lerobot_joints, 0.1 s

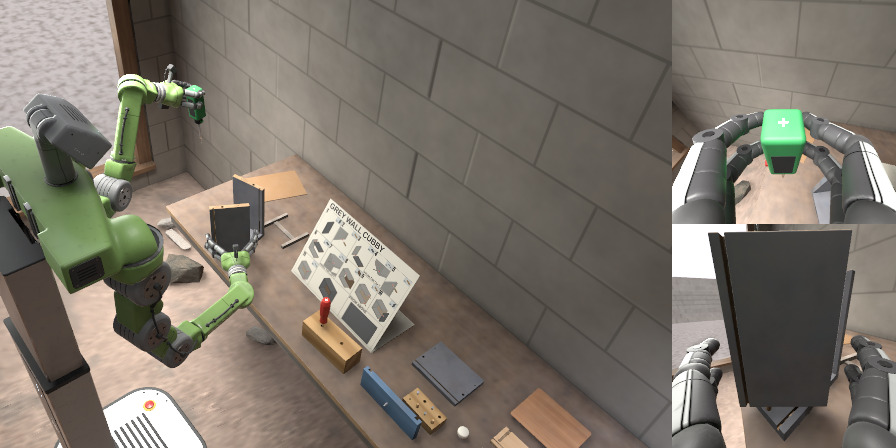R joints -16 -5 16 72 114 -55 2, 538 122 915, 47 88 3, 88 -47 1, 126, tips 19 -79 144, 18 81 143, -18 80 143, -18 -82 141. L joints 30 -1 84 69 52 -107 114, 606 412 1294, 89 15 -43, 17 -99 0, 35, tips 19 24 146, 18 -27 145, -18 -26 145, -18 25 146. Torso joints 721. Base. Camera -250 -1124 2340, 53 51 -67, 75 -66 8
{"right_j1.pos": -15.9, "right_j2.pos": -5.0, "right_j3.pos": 16.1, "right_j4.pos": 71.8, "right_j5.pos": 113.7, "right_j6.pos": -54.7, "right_j7.pos": 2.4, "right_grip.pos": 100, "right_thumb_x.pos": 18.6, "right_thumb_y.pos": -78.8, "right_thumb_z.pos": 143.8, "right_index_x.pos": 18.4, "right_index_y.pos": 81.1, "right_index_z.pos": 142.7, "right_middle_x.pos": -18.4, "right_middle_y.pos": 80.1, "right_middle_z.pos": 143.1, "right_ring_x.pos": -18.4, "right_ring_y.pos": -82.4, "right_ring_z.pos": 141.5, "left_j1.pos": 30.2, "left_j2.pos": -1.4, "left_j3.pos": 83.8, "left_j4.pos": 68.9, "left_j5.pos": 52.3, "left_j6.pos": -106.6, "left_j7.pos": 114.4, "left_grip.pos": 27, "left_thumb_x.pos": 19.3, "left_thumb_y.pos": 23.8, "left_thumb_z.pos": 146.0, "left_index_x.pos": 18.4, "left_index_y.pos": -26.8, "left_index_z.pos": 145.2, "left_middle_x.pos": -18.4, "left_middle_y.pos": -25.8, "left_middle_z.pos": 145.3, "left_ring_x.pos": -18.4, "left_ring_y.pos": 24.9, "left_ring_z.pos": 145.8, "t1.pos": 721.5, "forward.pos": 0.0, "left.pos": 0.0, "turn_left.pos": 0.0}

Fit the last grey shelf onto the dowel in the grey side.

{"right_j1.pos": -9.7, "right_j2.pos": -7.9, "right_j3.pos": 23.6, "right_j4.pos": 77.3, "right_j5.pos": 101.0, "right_j6.pos": -66.7, "right_j7.pos": 18.5, "right_grip.pos": 100, "right_thumb_x.pos": 18.0, "right_thumb_y.pos": -74.2, "right_thumb_z.pos": 146.2, "right_index_x.pos": 18.4, "right_index_y.pos": 75.5, "right_index_z.pos": 145.7, "right_middle_x.pos": -18.4, "right_middle_y.pos": 75.1, "right_middle_z.pos": 146.2, "right_ring_x.pos": -18.4, "right_ring_y.pos": -78.4, "right_ring_z.pos": 144.5, "left_j1.pos": 30.2, "left_j2.pos": -1.4, "left_j3.pos": 83.8, "left_j4.pos": 68.9, "left_j5.pos": 52.3, "left_j6.pos": -106.6, "left_j7.pos": 114.5, "left_grip.pos": 16, "left_thumb_x.pos": 19.9, "left_thumb_y.pos": -13.2, "left_thumb_z.pos": 127.0, "left_index_x.pos": 17.4, "left_index_y.pos": 23.2, "left_index_z.pos": 116.2, "left_middle_x.pos": -19.4, "left_middle_y.pos": 25.2, "left_middle_z.pos": 111.4, "left_ring_x.pos": -19.4, "left_ring_y.pos": -24.1, "left_ring_z.pos": 116.8, "t1.pos": 721.7, "forward.pos": 0.1, "left.pos": -0.2, "turn_left.pos": 0.0}
